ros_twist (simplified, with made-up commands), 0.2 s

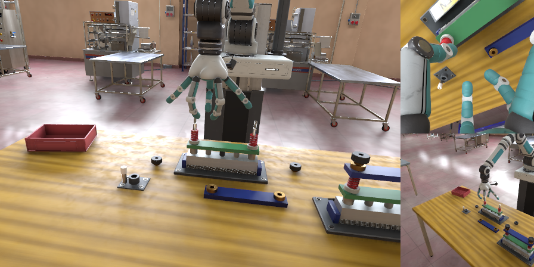R 627 -110 195, 0 0 -100, 100 -5 0, 56, tips 0 -36 146, 112 -36 129, 21 29 146, -21 29 146, -112 -36 130. Camera 1343 -81 411, -93 -6 -37, -8 100 4

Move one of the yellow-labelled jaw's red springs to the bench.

twist: {linear: {x: -0.122, y: -0.129, z: -0.063}, angular: {x: 0.00, y: 0.00, z: 0.00}}
gripper: {position: 0.056}
thumb: {thumb_x: 0.000, thumb_y: 0.000, thumb_z: 0.000}
index: {index_x: 0.000, index_y: 0.000, index_z: 0.000}
middle: {middle_x: 0.000, middle_y: 0.000, middle_z: 0.000}
ring: {ring_x: 0.000, ring_y: 0.000, ring_z: 0.000}
little: {little_x: 0.000, little_y: 0.000, little_z: 0.000}
